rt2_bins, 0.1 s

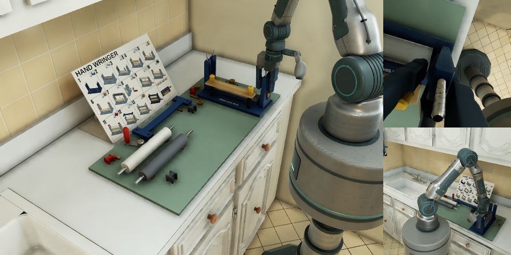R 268 -365 105, -1 0 -100, -93 36 1, 34. Base. Camera 290 936 852, 18 -78 -60, -98 -22 -2

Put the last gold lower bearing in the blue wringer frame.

0 127 129 140 128 128 128 158 128 128 128
